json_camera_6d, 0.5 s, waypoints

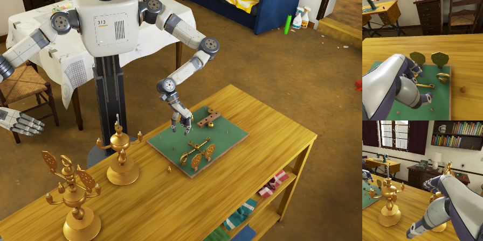R -574 16 1416, 61 40 68, 72 7 -69, 96, tips 15 -12 123, 21 106 124, 4 106 125, -13 107 122, -28 104 102. L -4 50 1713, -16 93 32, -96 -22 17, 25, tips 15 -19 124, 15 -74 126, 7 -43 74, -10 -40 65, -22 -39 59. Base. Camera 2156, 4 -75 -66
{"right": {"position": [-0.574, 0.016, 1.416], "rotation": [0.325, -0.914, 0.243, 0.719, 0.072, -0.692], "gripper": 0.096, "thumb": [0.015, -0.012, 0.123], "index": [0.021, 0.106, 0.124], "middle": [0.004, 0.106, 0.125], "ring": [-0.013, 0.107, 0.122], "little": [-0.028, 0.104, 0.102]}, "left": {"position": [-0.004, 0.050, 1.713], "rotation": [-0.232, 0.284, -0.930, -0.960, -0.221, 0.172], "gripper": 0.025, "thumb": [0.015, -0.019, 0.124], "index": [0.015, -0.074, 0.126], "middle": [0.007, -0.043, 0.074], "ring": [-0.010, -0.040, 0.065], "little": [-0.022, -0.039, 0.059]}, "base": [0.000, 0.000, 0.000]}

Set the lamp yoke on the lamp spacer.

{"right": {"position": [-0.574, 0.016, 1.416], "rotation": [0.325, -0.914, 0.243, 0.719, 0.072, -0.691], "gripper": 0.096, "thumb": [0.015, -0.012, 0.123], "index": [0.021, 0.106, 0.124], "middle": [0.004, 0.106, 0.125], "ring": [-0.013, 0.107, 0.122], "little": [-0.028, 0.104, 0.102]}, "left": {"position": [0.083, 0.097, 1.812], "rotation": [-0.127, 0.317, -0.940, -0.987, -0.138, 0.087], "gripper": 0.024, "thumb": [0.015, -0.020, 0.124], "index": [0.015, -0.075, 0.126], "middle": [0.007, -0.043, 0.074], "ring": [-0.010, -0.040, 0.066], "little": [-0.021, -0.039, 0.059]}, "base": [0.000, 0.000, 0.000]}
